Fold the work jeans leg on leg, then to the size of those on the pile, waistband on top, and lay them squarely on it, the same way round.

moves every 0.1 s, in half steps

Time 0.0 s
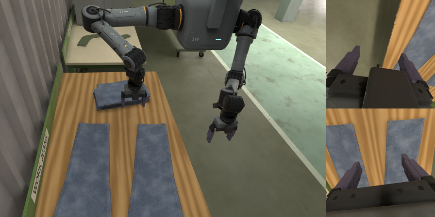C540 R482689476497599512598500522094e430594510 L587690429500600500403500478094e616655511

hold
B500500497
B500500491
B500500481
B500500471
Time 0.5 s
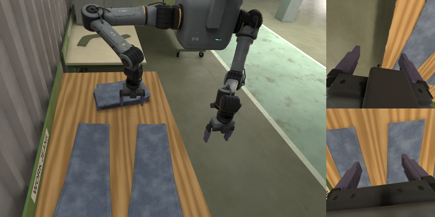C540 R478689480498599512598500518094e429594514 L581690428500600500402500482094e615655509

B500500462
B500500455
B500500447
B500500440
B500500434
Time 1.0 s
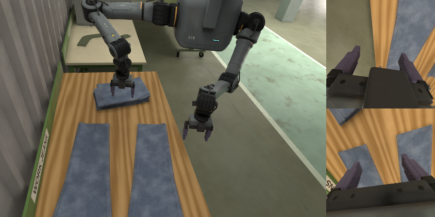C540 R464689499500599512600500498094e422594540 L555690428500600500400500502094e604655502

B500500429
B500500425
B500500422
B500500421
B500500421
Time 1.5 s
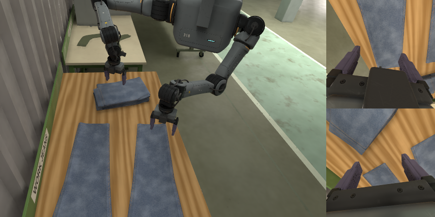C540 R450689532504599511595500469094e422594583 L516690438500600500405500531094e585655494

B500500421
B500500423
B500500426
B500500430
B500500435
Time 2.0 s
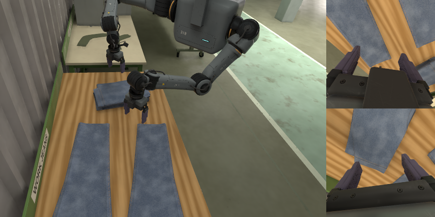C540 R447689564506599510584500446094e435594624 L486690455500600500416500554094e565655492

B500500441
B500500448
B500500456
B500500464
B500500472
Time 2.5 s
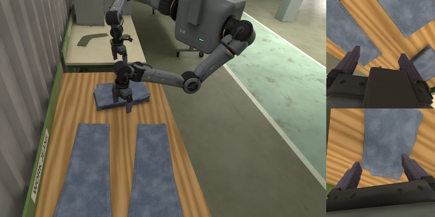C540 R449689587508599508572500431094e449594648 L468690473500600500428500569094e552655493

B500500482
B500500492
hold
hold
R512496502503502496500
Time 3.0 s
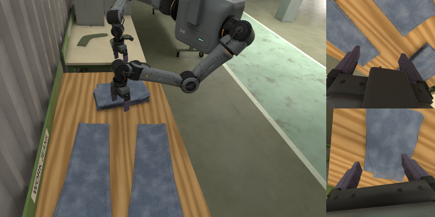C540 R450689591509599508570500428094e452594652 L465690476500600500430500572094e550655494

R525492506507504491500
R535488509510504489500
R541486510512504488500
R541486508512506486500e485490482
R536488505510506487500e487482482 Le502498502
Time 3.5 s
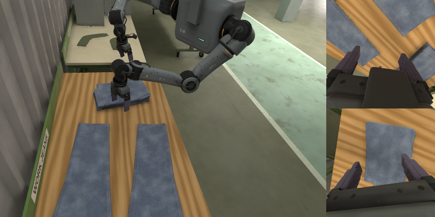C540 R461685593520596517566499425094e449593649 L465690476500600500430500572094e550655494

R533488507510504489500e490482484
R539486510510504487500e490482484
R547482513513506484500e489480482
R547482511515506484500
R545484509515506484500
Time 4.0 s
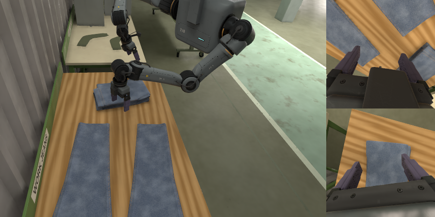C540 R472681596533590527562500422094e446588643 L465690476500600500430500572094e550655494

R539486508510506487500
R531488507508504489500
R518494505505502493500
hold
R500500500
hold
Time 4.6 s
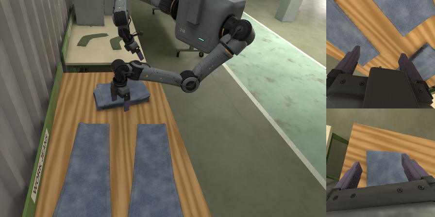C540 R478679597540587530560500420094e444588641 L465690476500600500430500572094e550655494

hold
L509508495496504497500
L520516491490506497497
L528522488488510496500
L530526488487512494496
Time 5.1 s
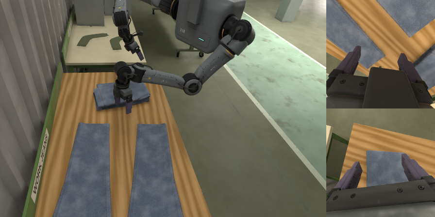C540 R478679597540587530560500420094e445588641 L469694474503600493435507575090e554657492

L534528489485512494500
L538528491483514493500
L541530494481516491500
L543530496481516491495
L547528499479516493500
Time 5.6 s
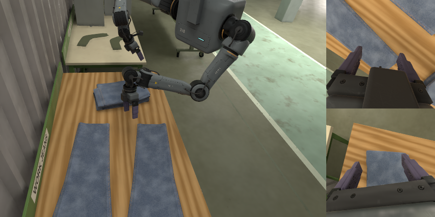C540 R477679597540587530560500420094e445588641 L480702472507596475447525581085e564662486

L548526501481516493497
L549524509492518497500
L546524519508522503497
L547524527515522506500
L546522533517522507497e567540538
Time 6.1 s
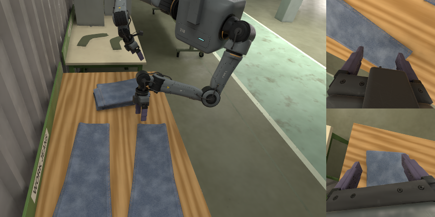C540 R478679597540587530560500420094e445588641 L494708477501597475463524590076e580669485

Re498494498 L543520539517522507500e565538550
L544518543517520507500e562528556
L540514546515520506500e557518555
L540512546514518504495
L536510546514516504500
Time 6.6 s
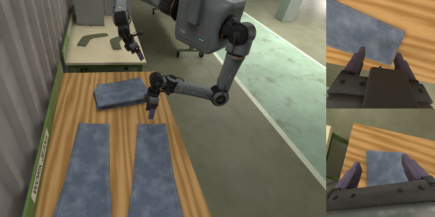C540 R478679597540587530560500420094e444587641 L504712488492599489479509597071e597676499

L532510545511516506500
L528508541509514505500
L526504532508510503500
L513502518506506501500
L503500507
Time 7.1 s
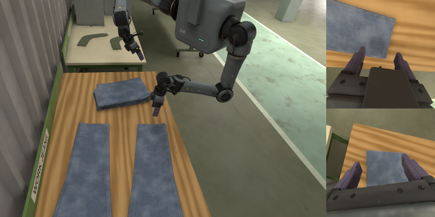C540 R478679597540587530560500420094e444587641 L511714498488599499490500599071e606677510

hold
hold
hold
R498500498
R493502495498496502500
R486506488493492503500
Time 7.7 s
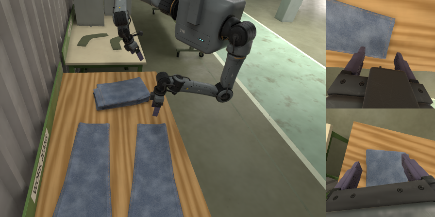C540 R477679596539587530561500421094e444586640 L511714498488599499490500599071e606677510

R479508481491490505500
R470510473489484506500
R463512466484480510500e494506487
R456514459482476511500
R449514452480470513500
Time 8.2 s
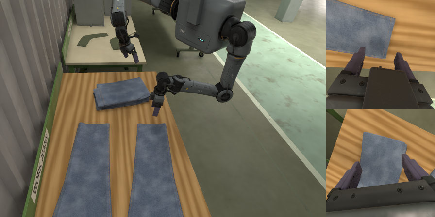C540 R467683587526594523576495435094e442586636 L511714498488599499490500599071e606677510

R442514439478466515500e488502472
R438514430477462517500e486506472
R435512420475458519500e486506470
R433508409474454522500e485504463
R432504399474452524500e486508461
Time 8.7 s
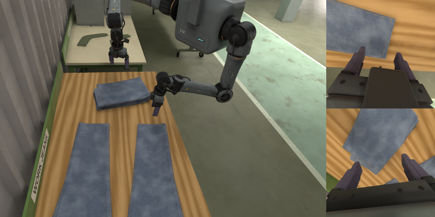C540 R449686565503600507596499471094e438587627 L511714498488599499490500599071e605677510

R434502387474450526500e486516459 L500502500
R437496377475448531500e487518454 Le502496502
R439488368475446533500e485522451
R444484362477446535500e487528452
R448478361478448539500e491532450
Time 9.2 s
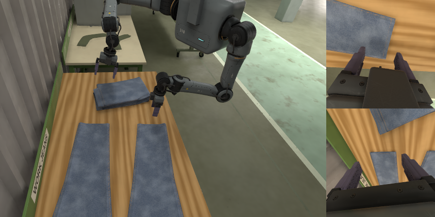C540 R432684530477595480595527518094e434593613 L511714498488599499490500599071e606677510

R454470358480452541500e493540448
R458466360481456544500e500546445
R461462367485462544500e499550449
R464458375487468545500e505554450
R466458388491474545500e509556453
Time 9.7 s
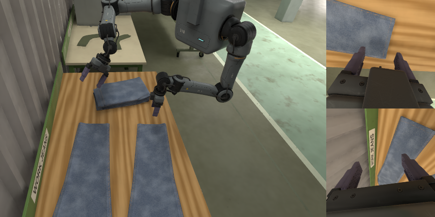C540 R421674493454576455564564543094e434605598 L511714498488599499490500599071e606677510

R466462404497480546500e515564456
R463466424504488543500e521568457
R460474443509498538500e524570459
R453480461511508532500e530574464
R444484484511518522500e537574469
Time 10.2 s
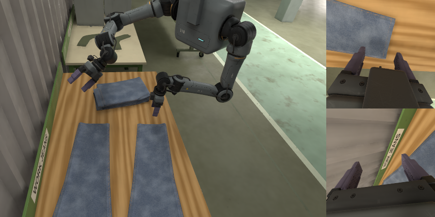C540 R410666476432560458538578551094e440624586 L511714498488599499490500599071e606677510

R432486508505532509500e536568477
R425490529497542495500e533558485
R424502549494546489500e534552491
R429520568494548483500e533548497
R441540584499548478500e533546499
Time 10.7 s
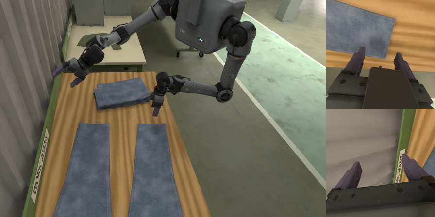C540 R390668489427567487562573530094e450640581 L511714498488599499490500599071e606677510

R451556596502546474500e534544501
R466572604506546471500e534542503
R480584604507544467500e535538499
R497588587506536462500e534532491
R510588554502526460500e532524472
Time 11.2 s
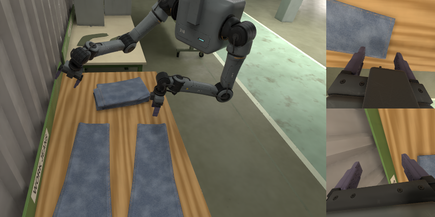C540 R384687513449585513586550506094e460651580 L511714498488599499490500599071e606677510

R521578507498514461500e527510453
R527562468493502467500e523498443
R532546448490496472500e519490442
R536540447490494474500e516488446
R540538449491492476500e515488452
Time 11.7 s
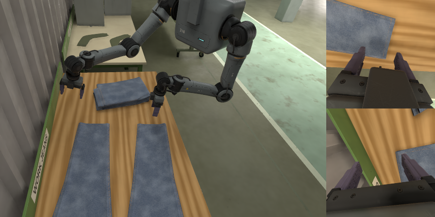C540 R393705505482598508598518502094e466651566 L511714498488599499490500599071e606677510

R542536452493492481500e517490456
R541530454492492483500
R540526459492492485500
R535520467494494487500
R530516474496494489500
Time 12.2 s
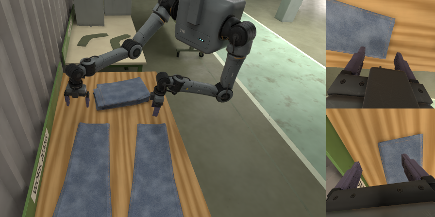C540 R404712494497600501600503508094e470648557 L511714498488599499490500599071e606677510

R523510479497496491500
R516508486499498494500
R507504493
hold
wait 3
R500500502
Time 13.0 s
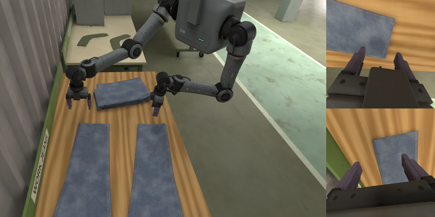C540 R407714491500600500600500510094e470647554 L511714498488599499490500599071e606677510

hold
hold
hold
R500502500e507506497 L500502500
R500512500e507516497 L500512500e500512500
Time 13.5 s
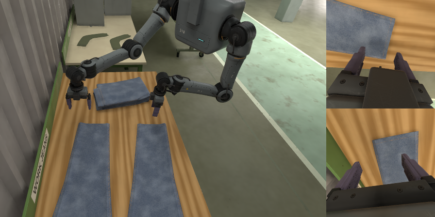C540 R407714491500600500600500510094e471647554 L511714498488599499490500599071e606677510

R502526500e502528500 L500526500e500526500
R500540502e500538500 L500540500e502536500
R498550500e498540500 L500550500e502542500
R500552498e498540500 L502552500e502542500
R500544500e500542500 L500544500e502542500
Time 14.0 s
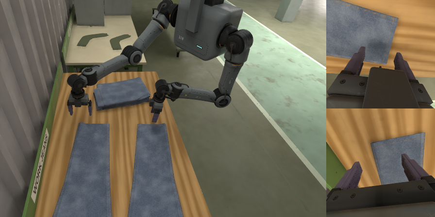C540 R407727491500600500600500510094e471657554 L511727498488599499490500599071e606687510

R500540500e502542500 L500540500e500540500
R500540500e500542500 L500540500e500540500
R500540500e500542500 L500540500e500540500
R500540500e500542500 L500540500e500540500
R500538500e500542500 L500538500e500540500
